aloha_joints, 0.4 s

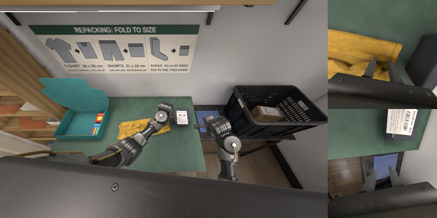R joints 0 0 -1 123 -31 -95 -80, 466 -225 140, 47 -4 -88, 83 36 42, 35. L joints 24 -9 -34 70 18 -94 27, 524 46 26, 6 6 -100, 20 -98 -5, 33. Torso joints 883. Base. Head 6 54. Camera 123 7 768, 58 6 -81, 10 -99 0
[0.412, -0.151, -0.592, 1.225, 0.322, -1.636, 0.479, 0.30, -0.001, -0.003, -0.011, 2.139, -0.533, -1.665, -1.395, 0.31, 0.883, 0.000, 0.000, 0.000, 0.101, 0.951]

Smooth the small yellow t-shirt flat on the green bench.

[0.412, -0.162, -0.579, 1.178, 0.316, -1.596, 0.476, 0.30, 0.000, -0.004, -0.010, 2.138, -0.533, -1.664, -1.396, 0.31, 0.883, 0.000, 0.000, 0.000, 0.102, 0.950]
